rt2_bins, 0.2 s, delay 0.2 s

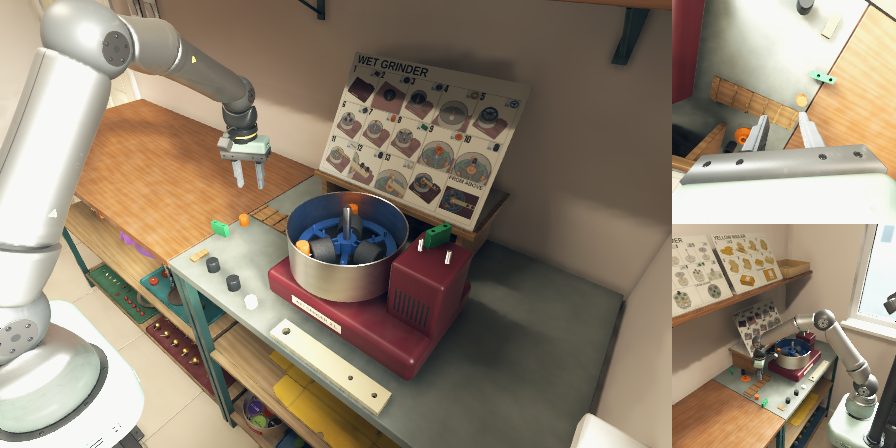R 584 146 986, 0 0 -100, -50 87 0, 43. Base. Camera 64 -556 1494, 62 50 -60, 63 -78 0

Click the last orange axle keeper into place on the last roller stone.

0 126 139 104 128 128 128 156 128 128 128
